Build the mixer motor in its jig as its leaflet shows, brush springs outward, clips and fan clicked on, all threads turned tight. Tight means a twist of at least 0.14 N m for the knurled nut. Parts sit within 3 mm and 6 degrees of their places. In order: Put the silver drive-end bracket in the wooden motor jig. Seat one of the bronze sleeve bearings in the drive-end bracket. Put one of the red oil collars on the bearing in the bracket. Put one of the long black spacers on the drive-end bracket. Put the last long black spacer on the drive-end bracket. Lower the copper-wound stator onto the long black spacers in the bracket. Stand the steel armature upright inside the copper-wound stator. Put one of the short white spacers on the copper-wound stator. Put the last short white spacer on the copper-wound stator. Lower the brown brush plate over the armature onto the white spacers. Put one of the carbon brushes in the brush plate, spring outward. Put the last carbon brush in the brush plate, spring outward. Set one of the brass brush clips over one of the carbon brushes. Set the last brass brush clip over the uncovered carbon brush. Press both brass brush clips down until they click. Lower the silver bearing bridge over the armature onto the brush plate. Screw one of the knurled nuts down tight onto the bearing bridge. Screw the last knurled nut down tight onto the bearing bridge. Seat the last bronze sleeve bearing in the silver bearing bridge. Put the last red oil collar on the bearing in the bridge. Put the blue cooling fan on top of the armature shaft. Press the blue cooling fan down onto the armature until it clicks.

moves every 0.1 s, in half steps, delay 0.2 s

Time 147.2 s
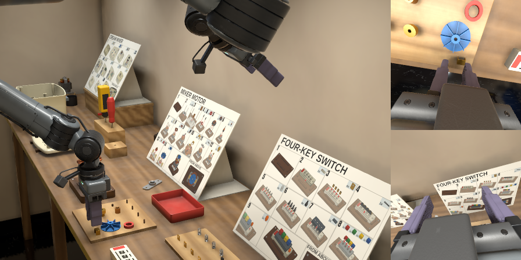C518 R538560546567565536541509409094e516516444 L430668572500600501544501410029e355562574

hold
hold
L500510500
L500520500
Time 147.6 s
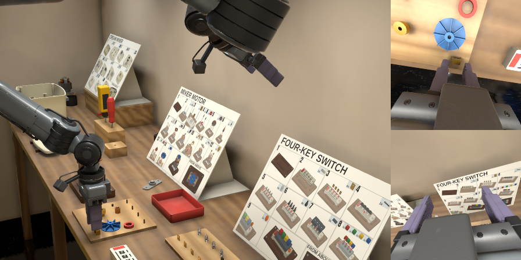C518 R538560546566565536541509409094e516516444 L430669571500600501544501410029e355562574

L500520500
L500516500
L500510500
L500504500498500498500
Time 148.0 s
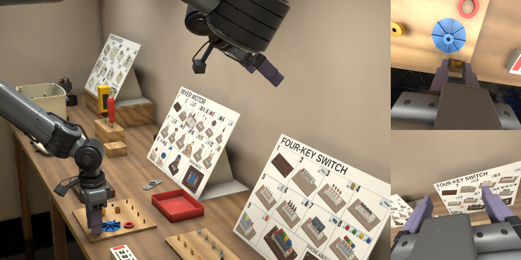C518 R538560546567565536541509409094e516516444 L430673571500600500544501410029e358563573

L500500500
L498500500500500500478
L500500500
hold
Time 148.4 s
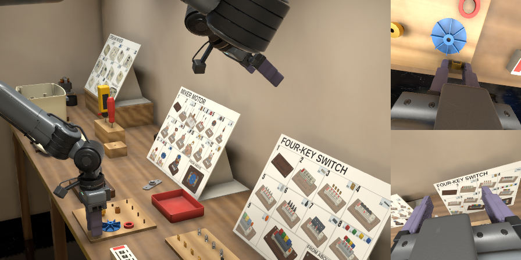C518 R538560546566565536541509409094e516516444 L430673571500600500544500410029e358563573

hold
hold
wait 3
L500486500
L500470504
